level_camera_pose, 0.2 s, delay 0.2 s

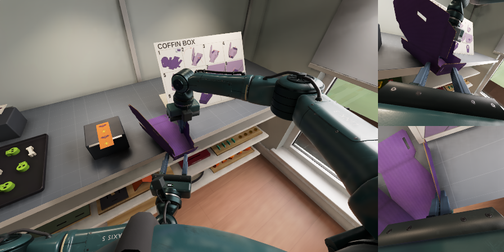R -25 453 464, -4 100 -2, 92 5 39, 1. L -42 446 321, 8 0 100, 100 -2 -8, 51. Base. Head -14 43. Camera 1307, 0 68 73, 100 0 0
R494613366496600498592505539001 L490612330508500600600498492051 B500500500 E500500

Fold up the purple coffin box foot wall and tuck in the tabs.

R494614366491599495591510540000 L490612331507500600600498493050
